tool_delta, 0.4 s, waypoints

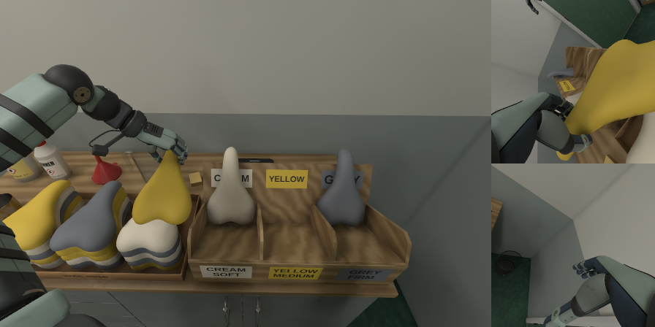R 533 207 117, 1 100 0, 74 -1 67, 81, tips 13 -10 103, 18 89 104, 3 90 105, -11 90 102. L -199 381 450, 2 98 21, -100 1 2, 41, tips 13 -14 104, 17 -68 106, 3 -67 105, -11 -64 102. Base. Head 23 41. Camera 1549, 0 66 75, 100 0 0

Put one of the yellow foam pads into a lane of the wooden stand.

R500500500500500500500 L487404479500476501483t501479496i500512498m500507498r500503499 B500500500
